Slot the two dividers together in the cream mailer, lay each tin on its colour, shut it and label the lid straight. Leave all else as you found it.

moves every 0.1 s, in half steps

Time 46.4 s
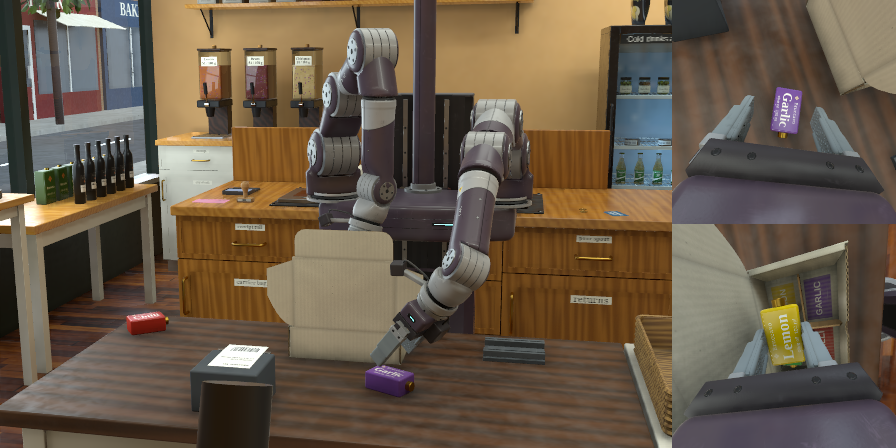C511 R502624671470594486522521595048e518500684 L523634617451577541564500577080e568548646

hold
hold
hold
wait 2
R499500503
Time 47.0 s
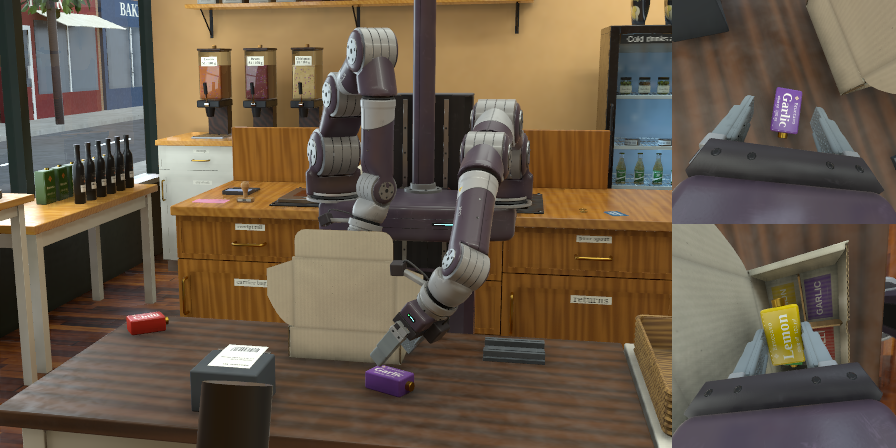C511 R502624671470595486522521595048e518500685 L523634617451577541564500577080e568548646

hold
R499498503
hold
hold
R479504498
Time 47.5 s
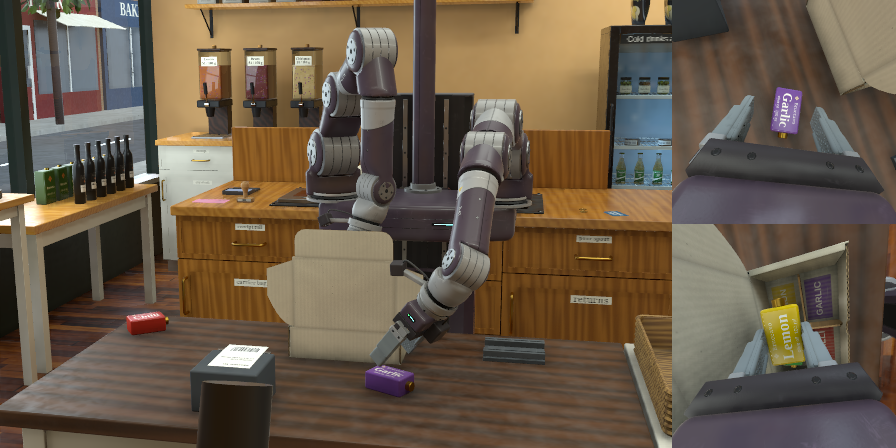C511 R502624671470595486522521595048e517500684 L523634617451577541564500577080e568548646

R461512496
R455520494
R460526494
R476534495
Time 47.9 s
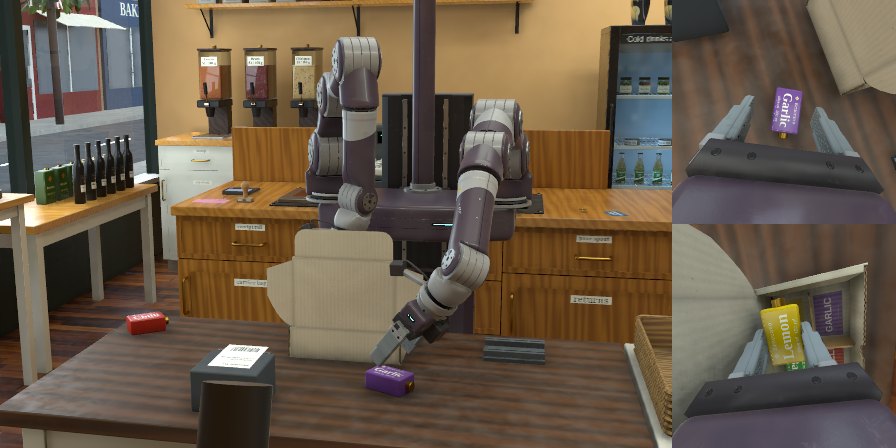C511 R492630669471595487522520595048e510504680 L523634617451577541564500577080e568548646

R491540500
R499536503
R502524505499500498500
R505516515
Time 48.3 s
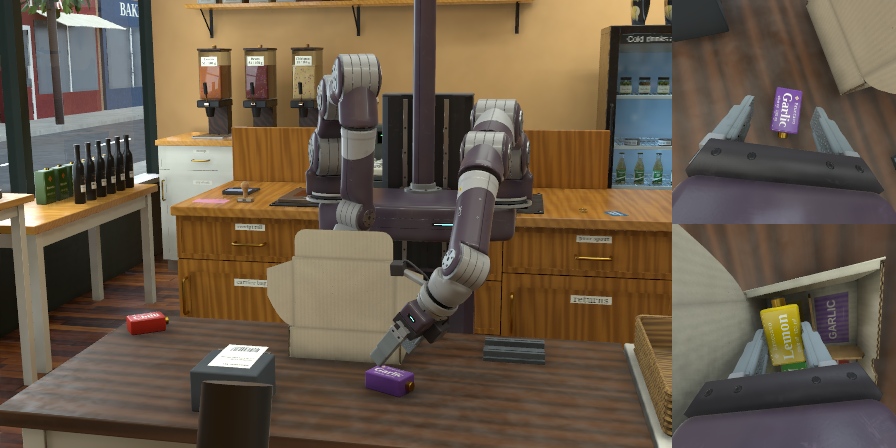C511 R492638669471595486522520595048e509512675 L523634617451577541564500577080e568548646

R505508526
R505502522
hold
R496498486
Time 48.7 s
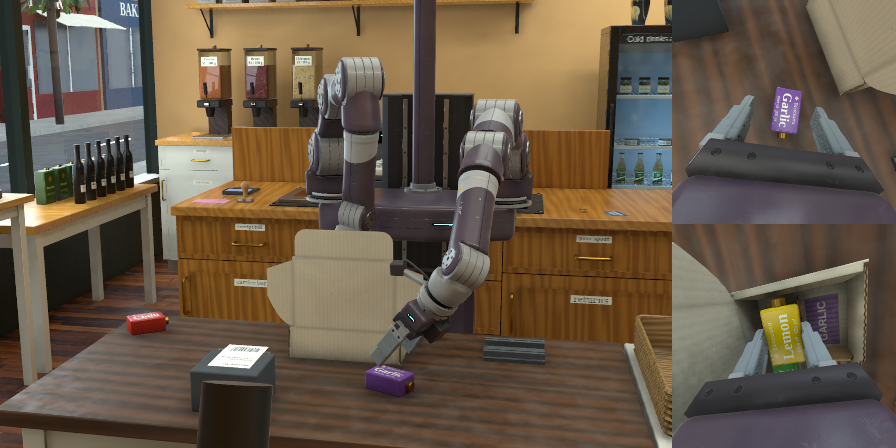C511 R493639672471595486522520595048e511514675 L523634617451577541564500577080e568548646

R493498470
R495502480
R498506496
R501516502498500501500
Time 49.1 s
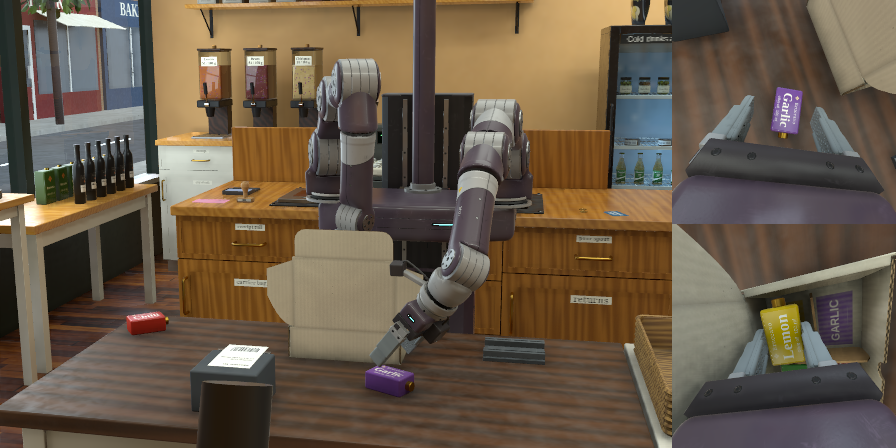C511 R492640668471595486522521595048e509515674 L523634617451577541564500577080e568548646

R501524502
R501526502
R501522502500500500510
R501512502500500500503
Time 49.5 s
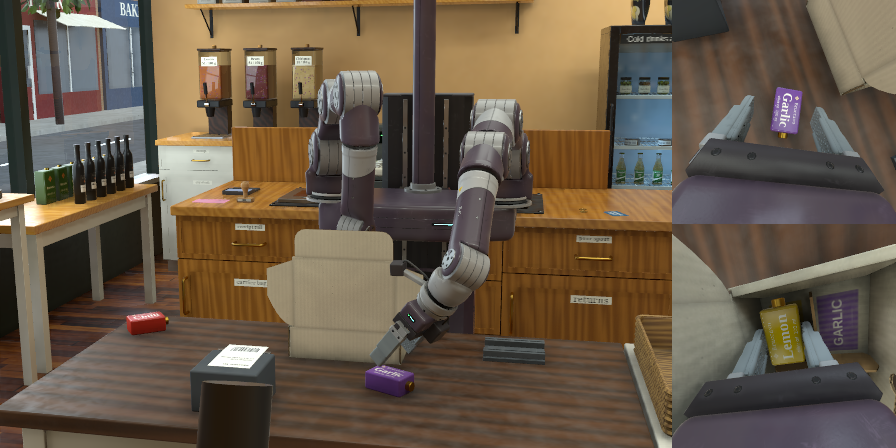C511 R492645668471595487522520595058e510520671 L523634617451577541564500577080e568548646

hold
hold
hold
hold
hold
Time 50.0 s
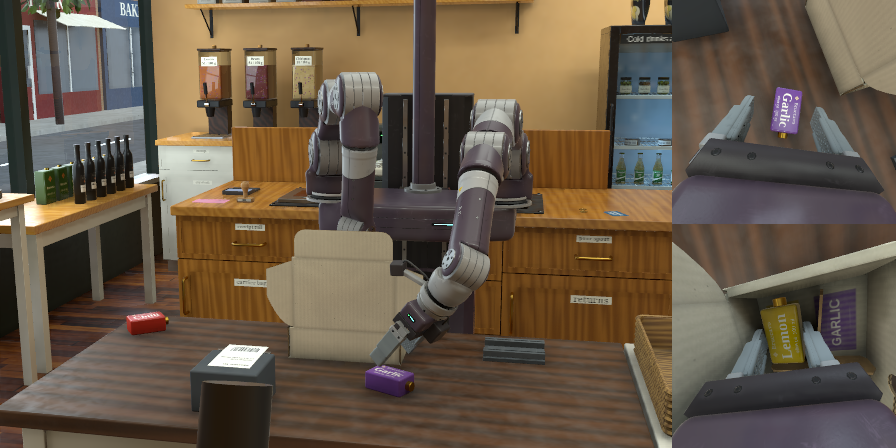C511 R492646668471595487522520595051e510521671 L523634617451577541564500577080e568548646

R502484504 L499514513500500500493
R503468507 L499528522500500500489
R504462509 L495534522
R507460510500500500504 L490534518500500500497
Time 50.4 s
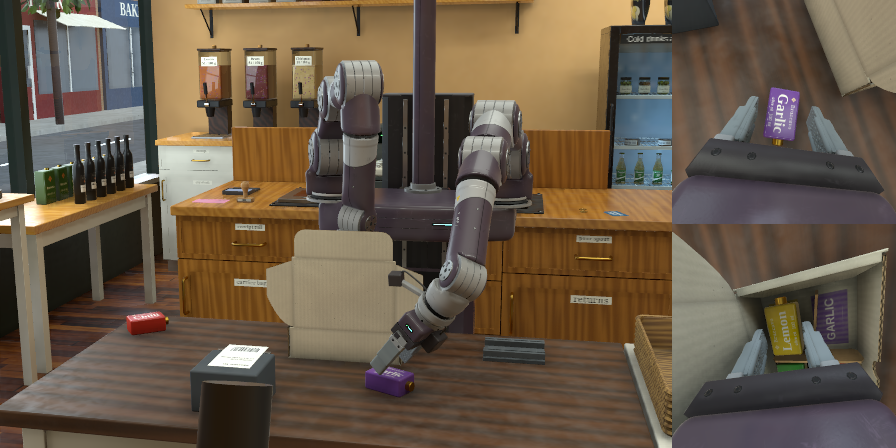C511 R493640669471595486522521595051e510516674 L523640620451577541564500577069e568551646

R507456510 L491530513
R507452510 L493524508500500500475
R504460509 L495512504
R504472509
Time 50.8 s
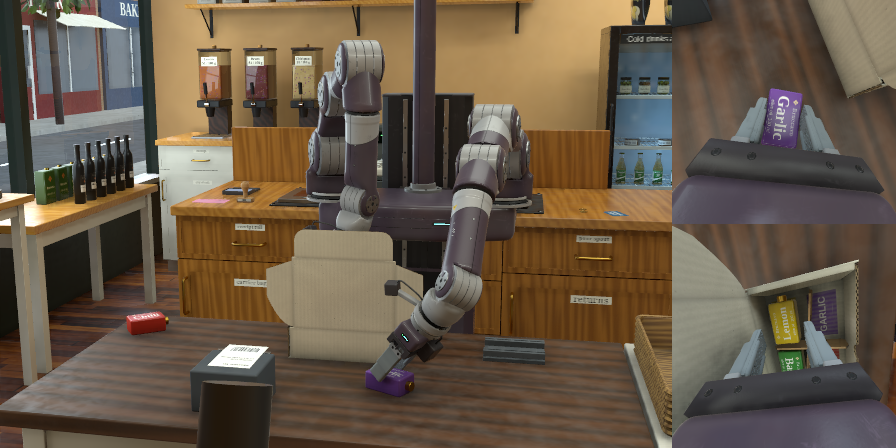C511 R494630671471595486522521595055e511506679 L521644621451576541564500577048e566554646

R502486505
hold
hold
hold
hold
